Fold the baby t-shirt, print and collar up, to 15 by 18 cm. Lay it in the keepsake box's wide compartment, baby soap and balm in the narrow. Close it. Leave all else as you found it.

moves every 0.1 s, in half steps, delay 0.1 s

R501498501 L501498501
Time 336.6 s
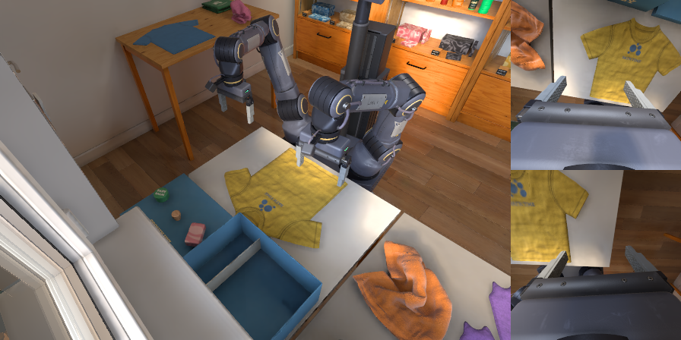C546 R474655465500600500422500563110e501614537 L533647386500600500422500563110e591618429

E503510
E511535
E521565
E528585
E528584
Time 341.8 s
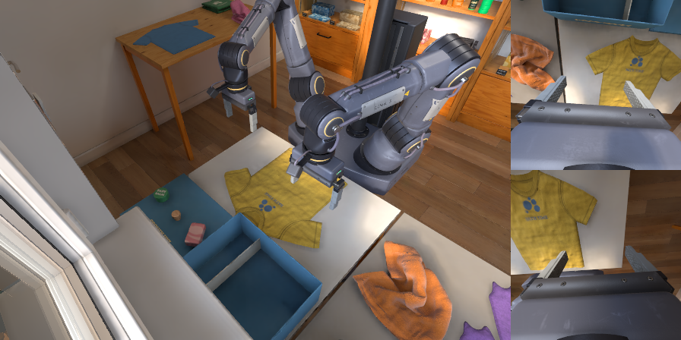C546 R478655455500600500431500572110e512579523 L526648370500600500430500572110e597583404

hold
E500498
E500486
E500468
E500457
E500463
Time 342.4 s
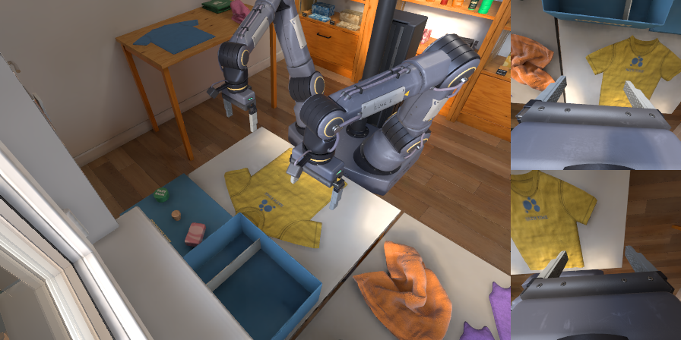C546 R478655455500600500431500572110e512579523 L526647370500600500430500572110e597583404

hold
hold
hold
hold
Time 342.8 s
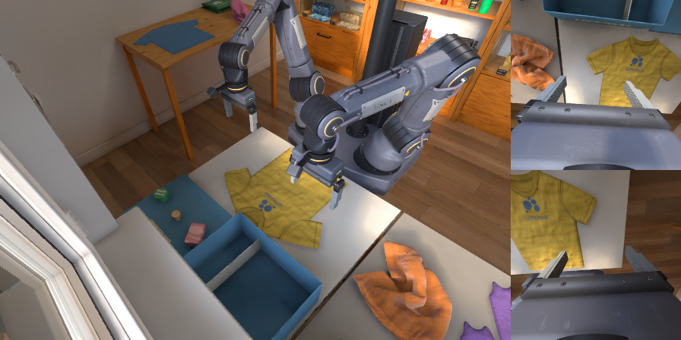C546 R478655455500600500431500572110e512579523 L526647370500600500430500572110e597583404

hold
hold
R518502501500500500460 L486504512500500500460
R535506501500500500460 L471508522500500500460
R547510503500500500460 L458512532500500500460
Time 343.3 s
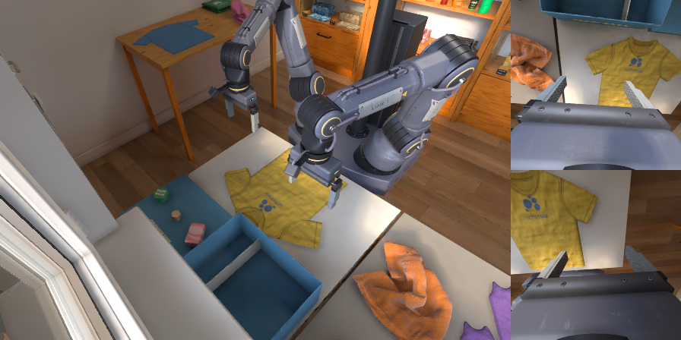C546 R480656455500600500431500572110e512579524 L524648371500600500430500572110e596583404

R555512503 L451514536
R564516503 L444522541
R565520504500500500460 L443526542499500501460
R569526503500500500468 L437532545499500501468
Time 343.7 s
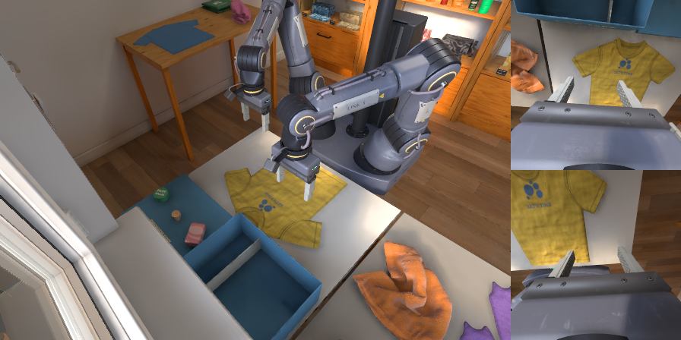C546 R492659455500600500431500572074e515579526 L513652379500600500430500572074e588585404

R568530502 L437536545
R568536502 L436544546
R565538505 L439546544
R564542506 L441552543
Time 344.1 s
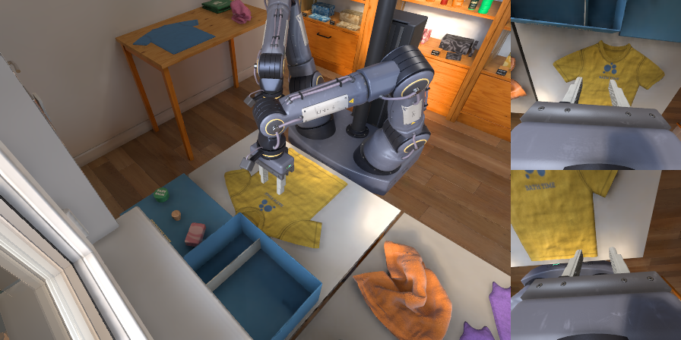C546 R506666456500600500431500572049e516579528 L500661388500600500430500572050e577588406

R559546505 L443554542
R552548503 L448556539
R548548502 L451556536
R542546502 L457556533
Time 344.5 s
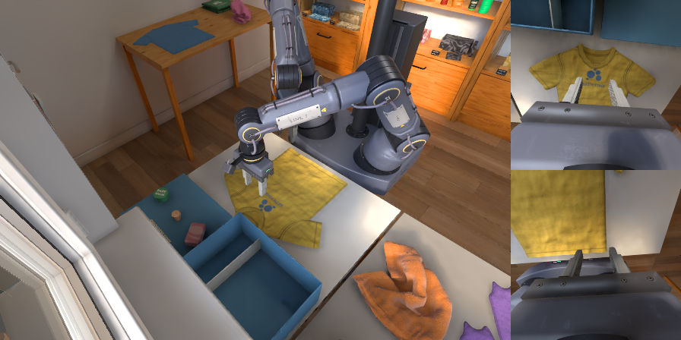C546 R517676456500600500431500572049e515579525 L488672396500600500430501572050e565594408

R538548504 L460558530
R533550504 L465560527
R527550504 L469558523
R521548504 L476556519
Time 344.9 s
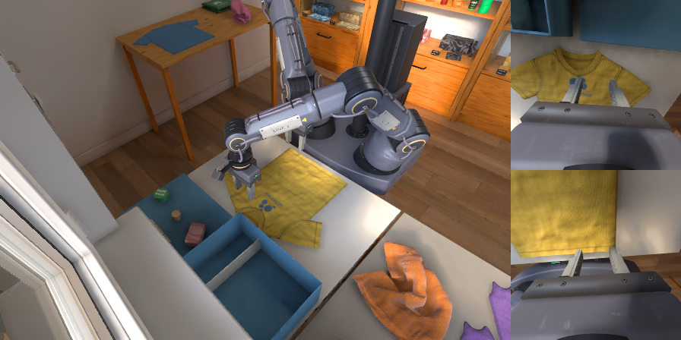C546 R524687457500600500431500572049e513578517 L479685403500600500430500572050e555601410

R518546504 L482554516
R514540503 L485546513
R510534501 L489538512
R506518500 L494522506
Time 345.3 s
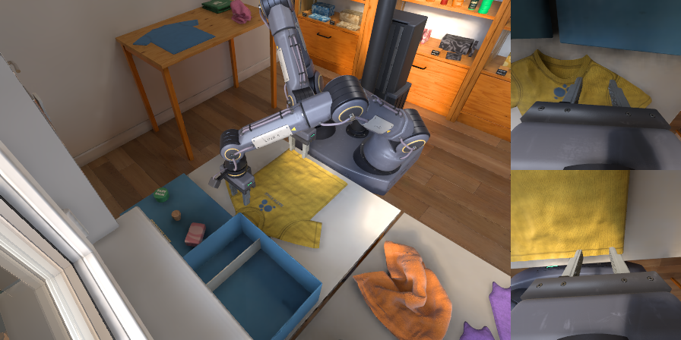C546 R528696457500600500431500572049e511579507 L475696406500600500430500572050e548607411

R504506501
hold
hold
hold
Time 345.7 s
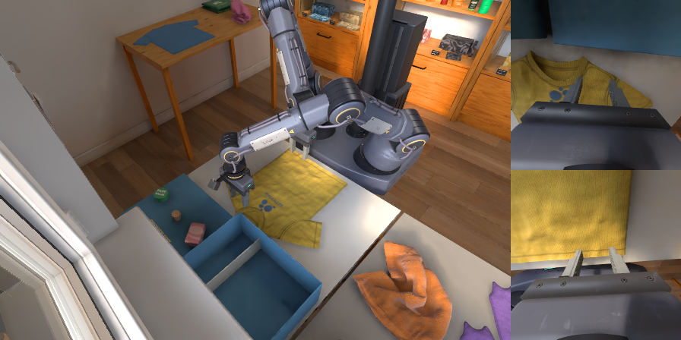C546 R528698458500600500431500572049e510579505 L475698406500600500430500572050e547609411

L503498500
L504496501
R503498500
hold
L503498500
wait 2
R501504499 L503504500
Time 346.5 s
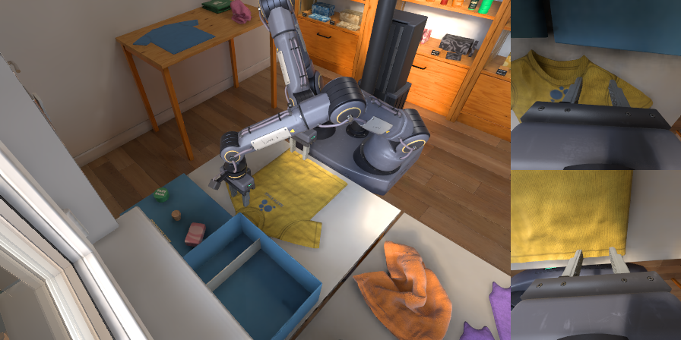C546 R528698458500600500431500572049e510579505 L475698406500600500430500572050e547608411

R501510499 L500512500500502500500
R501516499 L500520500
R501520501 L500520500
R501516501 L501516499
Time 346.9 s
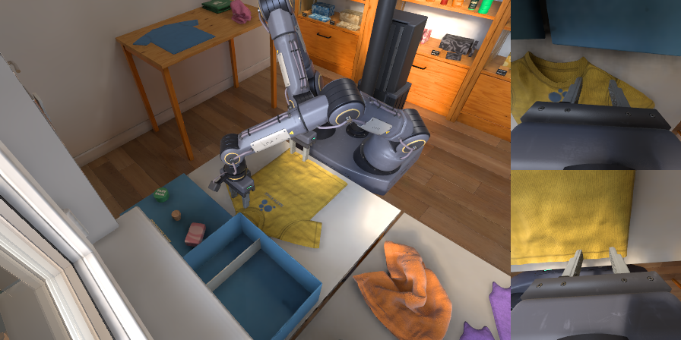C546 R528700457500600500431500572049e510580502 L475700406500600500431500572050e546610411

R501510501 L503510500501500501500
R501506501 L503508500
hold
R501504501
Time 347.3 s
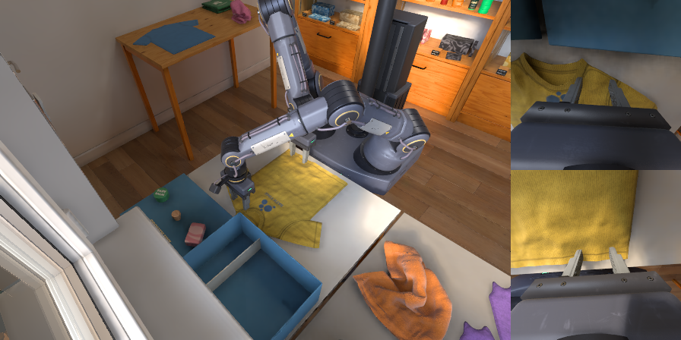C546 R528702457500600500431500572049e509580500 L475702406499600500431499572050e546610411

R501502501 L503506500
hold
L503504500
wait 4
R501502501499498501492 L503504500500500500492
R501504501
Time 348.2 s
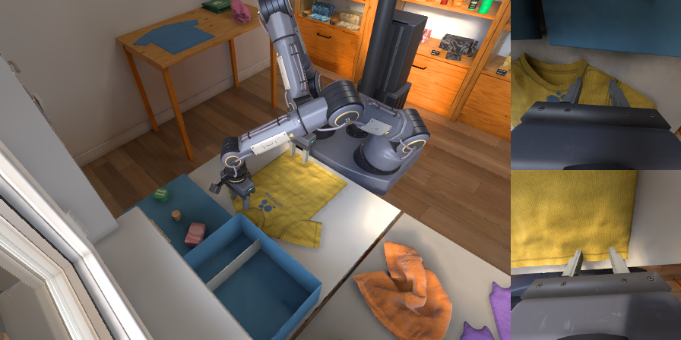C546 R528702457500600500431500572049e509580500 L475702406500600500431500572050e546610411

R501504501500500500500
R501502501 L501504501500500500492
R501502501500500500492
L501504501500500500492
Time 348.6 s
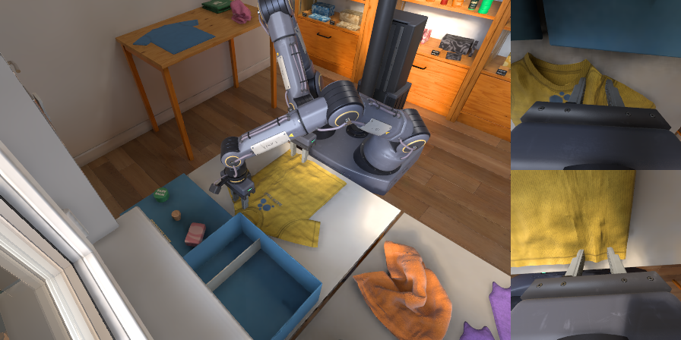C546 R528702457500600500430500572035e510580500 L475702406500600500431500572036e546610411

R501504501501500501492
L501506501500500500492
R500502503500500500492
L501504501500500500492
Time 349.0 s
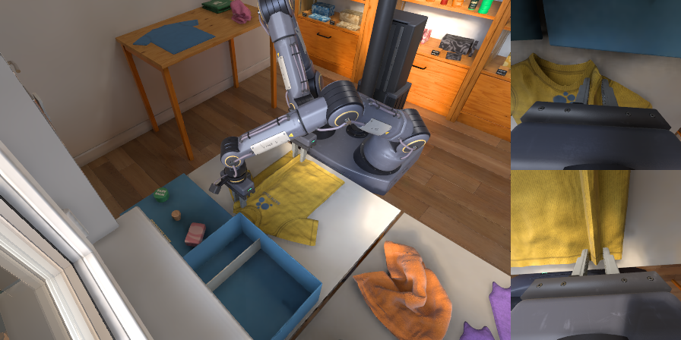C546 R528702457500600500430500572020e510580499 L475702406500600500431500572021e546610411

R500504503500500500492
L501504501501500501495
R501502501500500500496
L503506503500500500497
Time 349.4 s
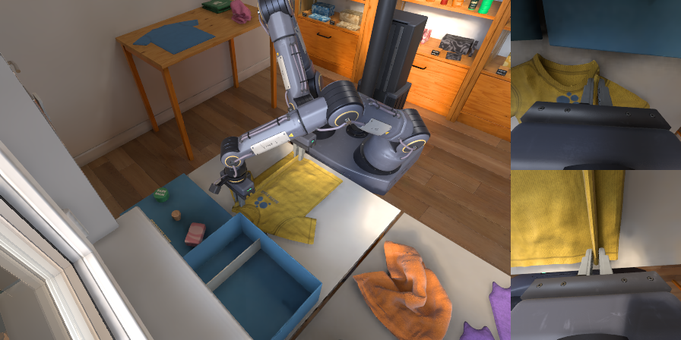C546 R528702457500600500430500572006e510580500 L475702406500600500431500572008e546610411

R501504501500500500497
L503504503500502500497
hold
L501506501501500499500
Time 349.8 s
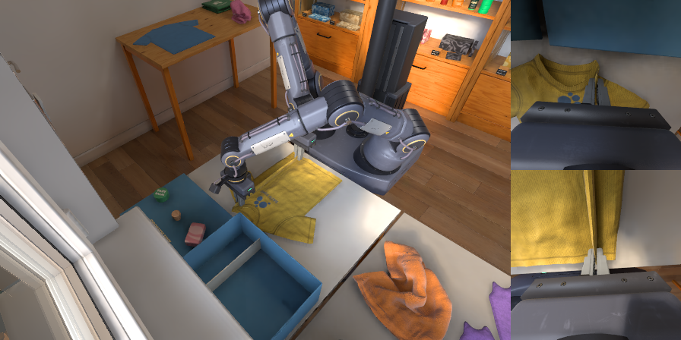C546 R528702457500600499430500572004e510580500 L475702406499600500431500573004e546610411

R503502503
hold
L503504503
R500504503
hold
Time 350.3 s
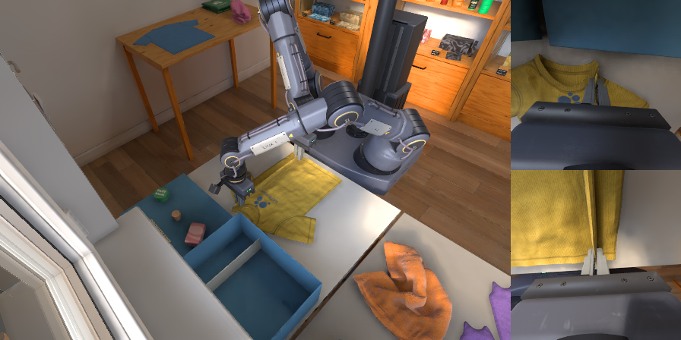C546 R528702457500600499430500572004e510580500 L475702406500600500431500572004e546611411

hold
L501506501
R501502501
hold
R501504501
L503504503
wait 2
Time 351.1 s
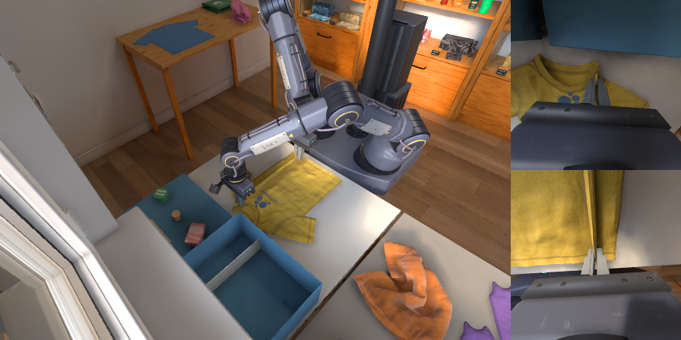C546 R528702457500600500430500572004e510580500 L475702406500600500431500572004e546611411

hold
R504496501 L503498500
R506488500499500499500 L506490497499500499500
R508480497 L507480496497500497500
R510476496497502497500 L508472494496500499500
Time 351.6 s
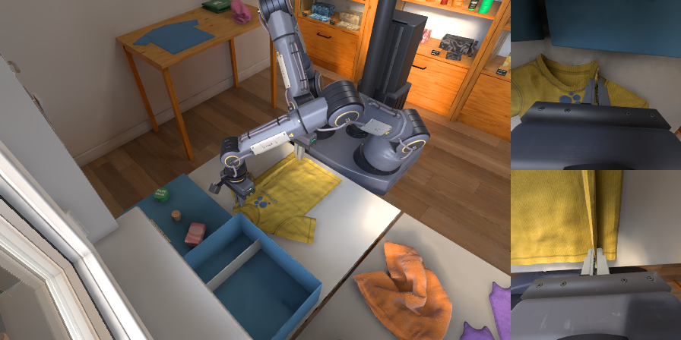C546 R528700457500600499430501572004e510580501 L475701405501600500431501572004e546610411

R510472493497502497500 L510470493496500499500
R511470491497500494500 L511468491496500496500
R513466490497500494500 L511466488496500496500
R514466488496500496500 L512464487496498496500
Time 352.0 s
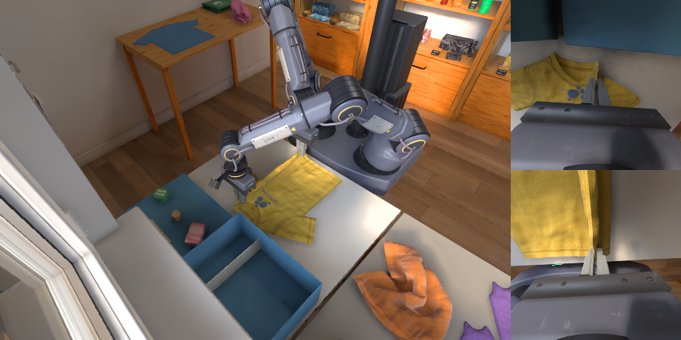C546 R530694455503600497431505572004e511579507 L477695404503600497431504572004e548607412

R517464486496500496500 L517462486494498494500
R518464484494500494500 L518462484493500493500
R521464481494500494500 L519462483494500494500
R521462481493500493500 L522462480494500494500
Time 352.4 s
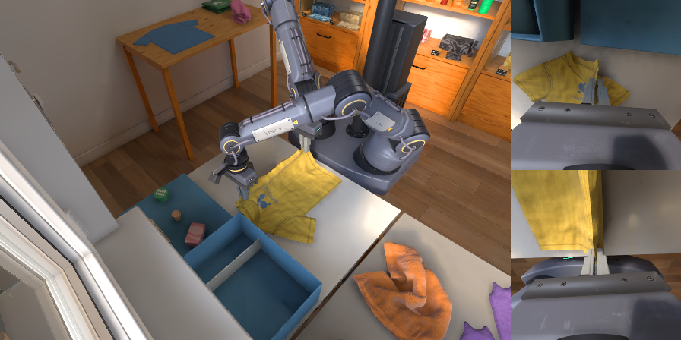C546 R533687452506600493431509572004e512578513 L480687400507600493431510572004e550605413

R522464480493500493500 L524464478493500493500
R522466480494500494500 L522466480493500493500
R524468478493500493500 L521468478493500493500
R524470478491500492500 L522470477493500493500
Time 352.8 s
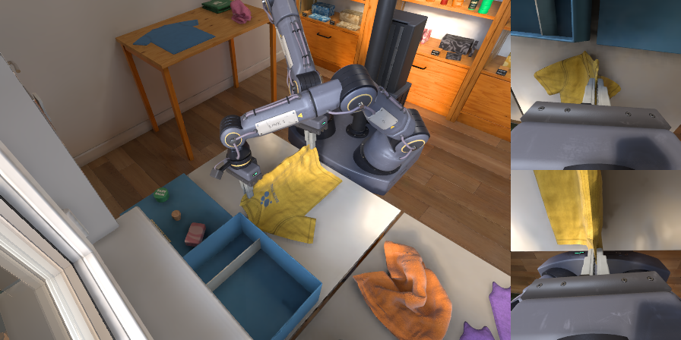C546 R538679448511599489431515571004e514578516 L484680396511599489431516571004e552602413

R524472478491500492500 L524470478491500492500
R525474477491500492500 L524472478489500492500
R524478478490500490500 L522476480489500492500
R521480478490500490500 L522480480491500492500
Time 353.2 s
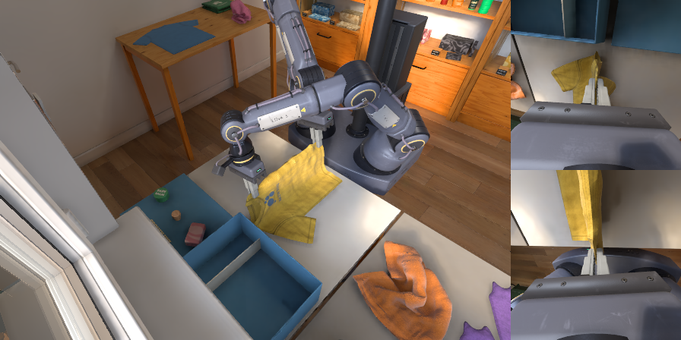C546 R542674443517597483433524570004e514578518 L489674391517597482433524570004e554600414

R519480480491500492500 L521480481491500492500
R519484483493500493500 L519484483493500493500
R518488487494500494500 L517486486494500494500
R515490487496500496500 L515488487494500494500
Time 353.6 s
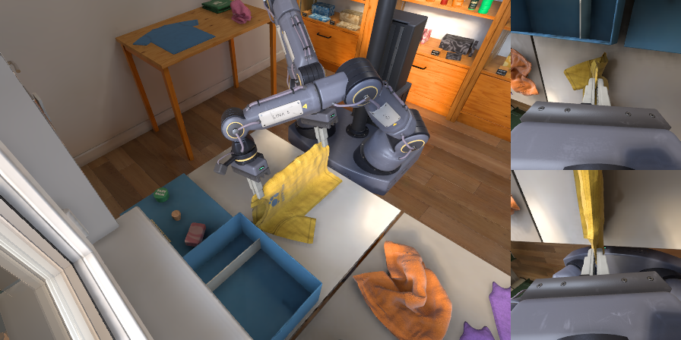C546 R546670439522595477434532568004e514578519 L492671387522595477434532568004e555598415

R510494493497500497500
hold
hold
hold
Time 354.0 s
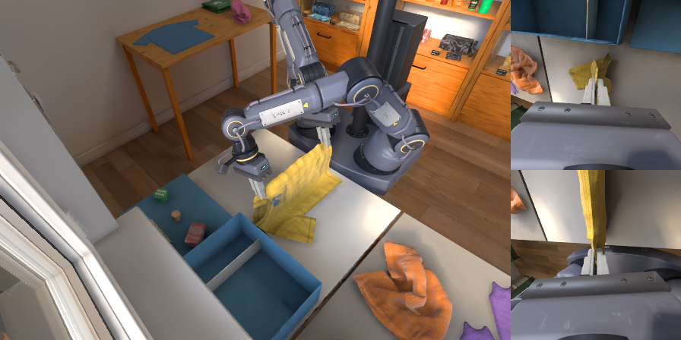C546 R547669438524594476435534568004e514578518 L494669386524594475435534568004e555598415

hold
hold
hold
hold
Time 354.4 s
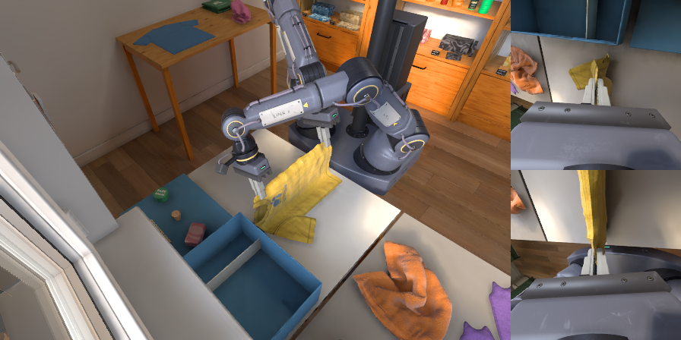C546 R547669438524594476435534568004e514578518 L494669386524594475435534568004e555598415

hold
hold
R500500503499500499500 L499502501499500499500
R497504506497500497500 L496504504497500497500
R494506509496500496500 L494506509496500496500
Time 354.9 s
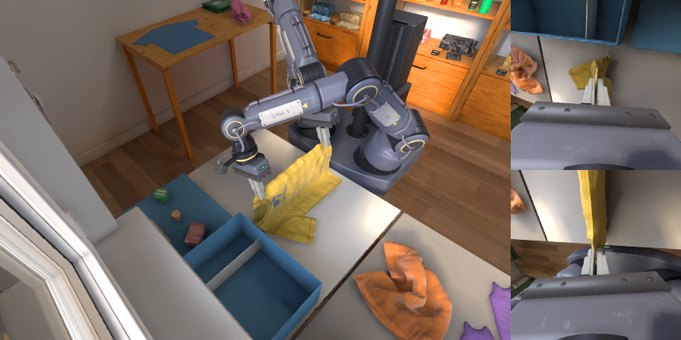C546 R547670438524594475435535568004e514578519 L493670386525594475435535567004e554599415

R493508510496500496500 L493506510494500494500
R493508510494500494500 L492508511494500494500
R492510511494500494500 L490510510493500496500
R490512513493500493500 L492512511493500496500
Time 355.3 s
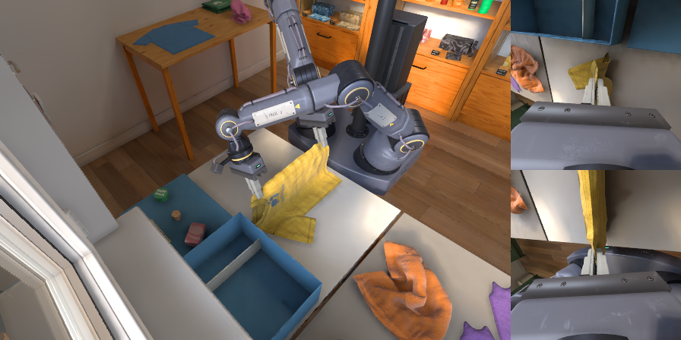C546 R545671440527592472436539566004e514578522 L491672388528592472436540566004e551601417

R490514513493500493500 L490512513494500494500
R490514513493500493500 L490514513493500493500
R489516514494500494500 L489516512493500493500
R488518516496500496500 L489518514494500494500
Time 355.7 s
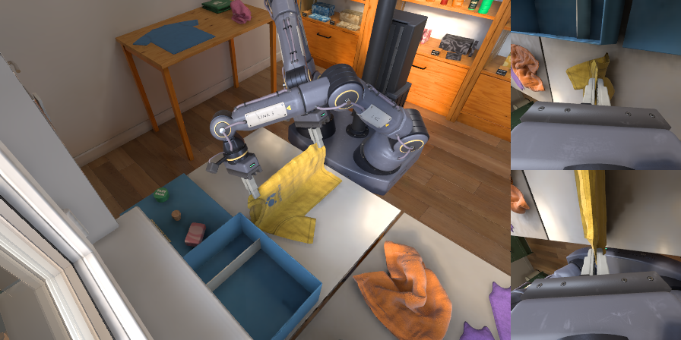C546 R543675442532589467438546564004e515579525 L489675391532589467438546564004e547605420

R488518516496500496500 L488518516496500496500
R489520517496500496500 L486520517496500496500
R488522516494500494500 L486522517493500496500
R486524517494500494500 L486524517493500496500
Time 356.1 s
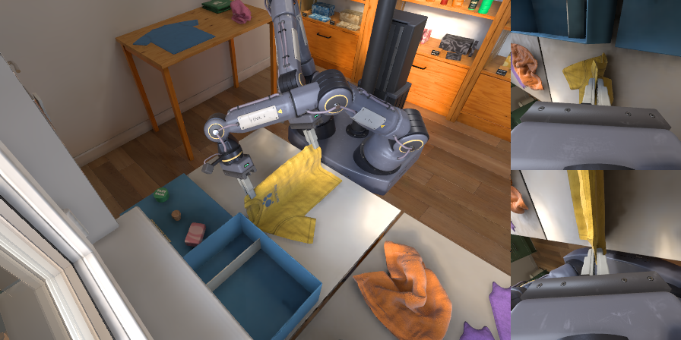C546 R540679446535587464440550563004e515579527 L486679394535587464440550562004e542610423

R486524517496500496500 L486524514496500496500
R488524516496500496500 L486524514496502496500
R489524517496500496500 L488524516496502496500
R489524517 L488524516496500496500
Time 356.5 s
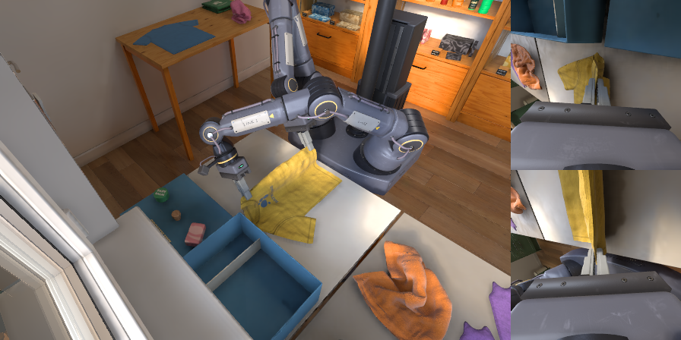C546 R536684449538584461442554561004e514579527 L482685397537584461442554561004e537616427

R488524516497500497500 L488524516
R489524514 L489524514499500499500
R489526514499500499500 L489524514497500500500
R489524514497500500500 L489522514496500499500
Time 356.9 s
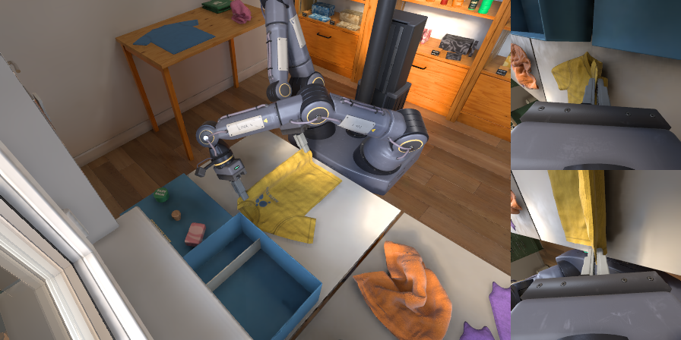C546 R533689452539583460443556560004e511580525 L479690401539583460443556560004e533623429

R489520514 L488520513
R489518514499500499500 L489520512
R489518514 L490518513
R490518513 L490516513
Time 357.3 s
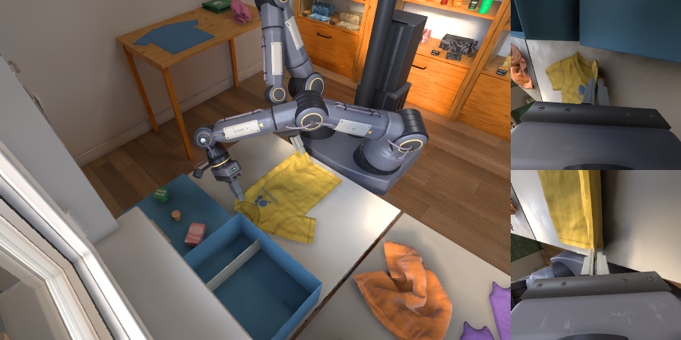C546 R530694455540582459443557559004e508581523 L477695403540582458443557559004e530629432

R492516511 L490514513
R492514511 L493514510
R493512510 L493512510
R494510509 L494510509
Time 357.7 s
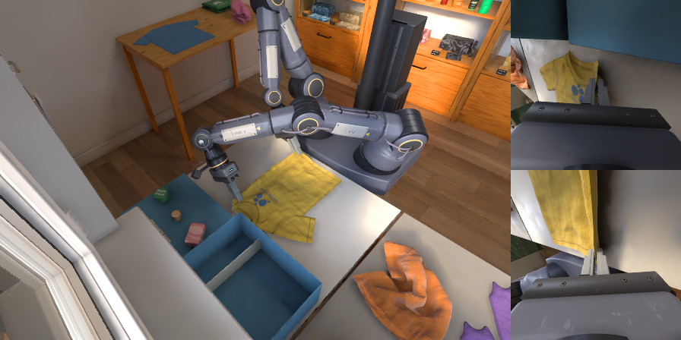C546 R528698458540582459443557559004e504582522 L474698406540582458443557559004e528635433

R496508507 L496508507
R499504504 L499504504
hold
hold
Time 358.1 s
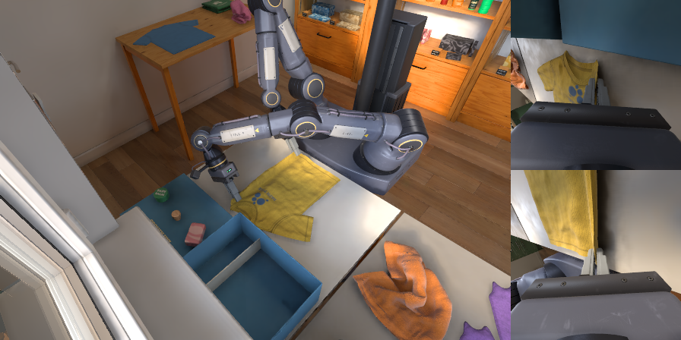C546 R527699459540582459443557559004e502583522 L473699407540582458443557559004e527639434

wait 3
L503498497
hold
hold
L503498500
hold
R501500501500500500518 L503498500500500500518
hold
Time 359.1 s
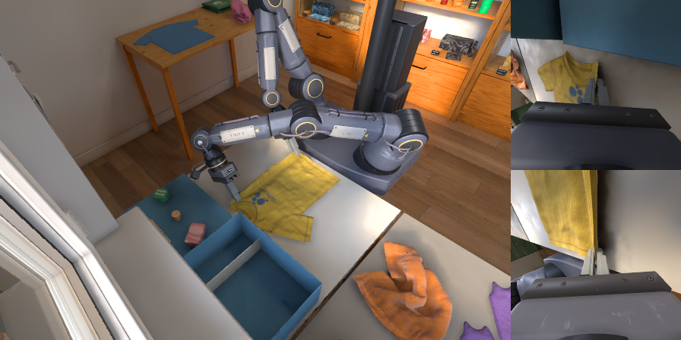C546 R527699459540582459443557559004e502583522 L473699407540582458443557559004e527639434

hold
hold
R503498500
hold
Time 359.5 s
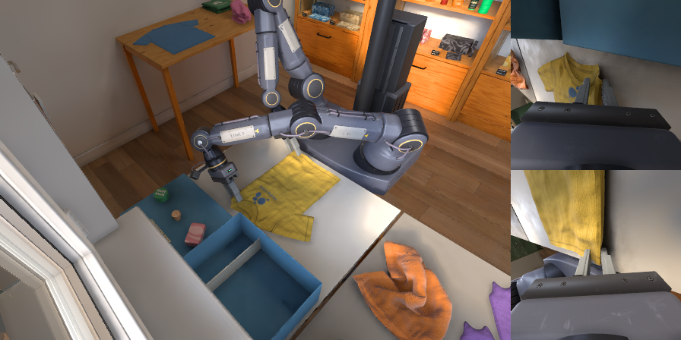C546 R527699459540582459443557559021e502583522 L473699407540582459443557559022e527639434

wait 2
R503498500
R499492504504500504500 L499490507504500504500
R493484510509500508500 L495480511510500507500
R490478513510500510500 L492474514510500510500
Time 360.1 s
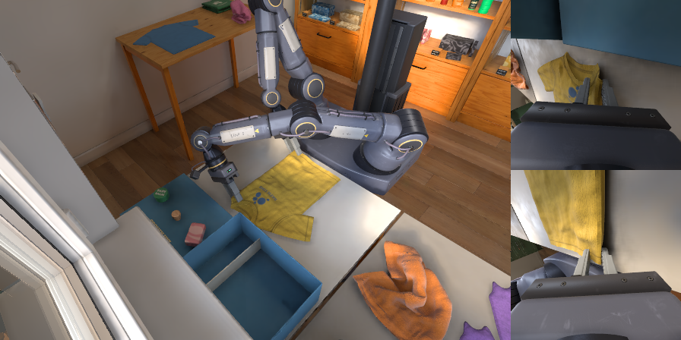C546 R526699459539583460443556560022e504583522 L473699407539583459443556559022e527638434

R490478513512500511500 L490476513512500511500
R490480513512500511500 L492478511512500511500
R493482510510500510500 L494482509510500510500
hold
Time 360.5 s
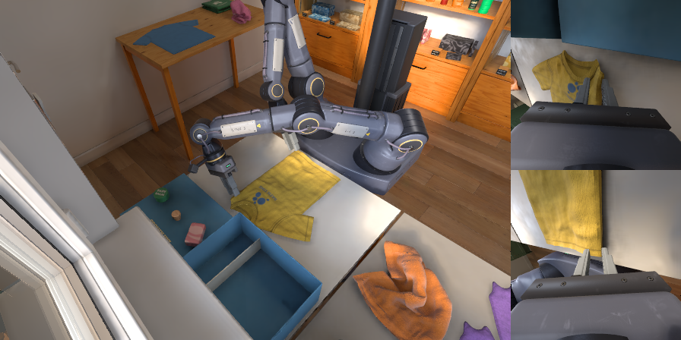C546 R524694462533588466439547564022e513580528 L470694410533588466439547564022e529633433

hold
R501498499 L503500500
L503498500
R503498500500500503528 L503496500501500501528
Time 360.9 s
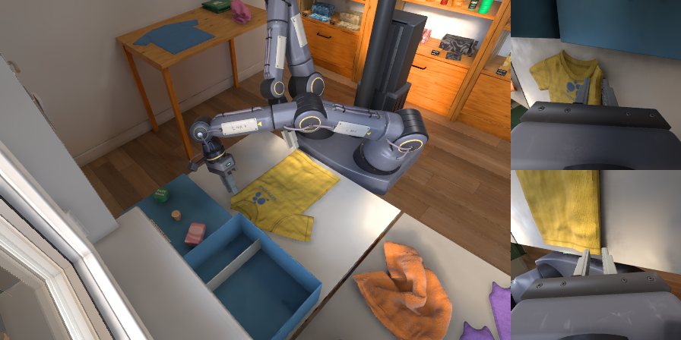C546 R523693463531590468438544565022e515579529 L470693411531590468438544565022e530631432

R501496501501500504500 L503492500503500503500
R497490503504500504500 L503486500504500504500
R496486504504500504500 L504480501507500507500
R496484504506500506500 L504476501509500508500
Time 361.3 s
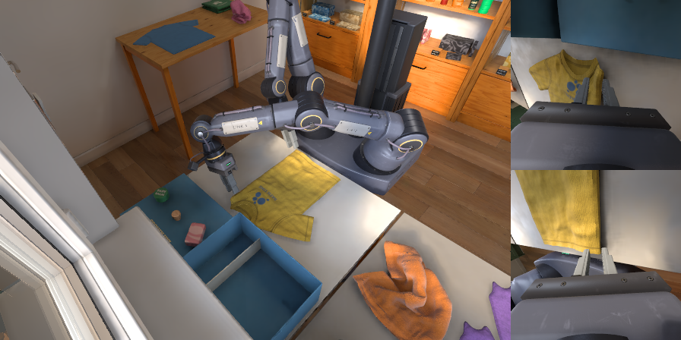C546 R523692463529591470437542565022e516579530 L470692411530591470437542566031e530629431

R496484504506500506500 L506476500509500508500
R494484503506500506500 L506476500509500508500
R492482503507500507500 L508474500510500510500
R490482504509500508500 L511472500512500511500
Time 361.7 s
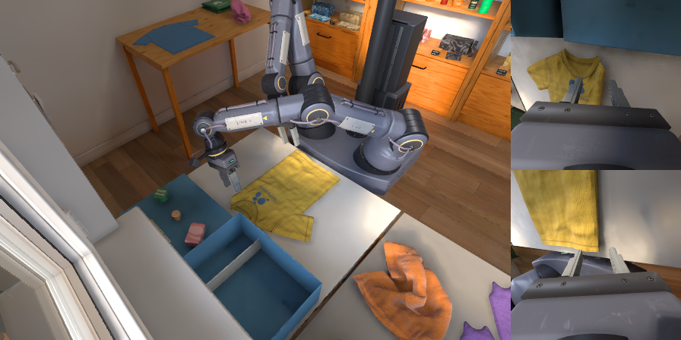C546 R521689464526593473436537567050e520579533 L470687411524594476435534568050e534622428

R490482504509498508500 L514474500512500514500
R489482503509500508500 L516474498512500514500
R486482503509500508500 L523476494510500510500
R483482503509500508500 L532476487509500508500
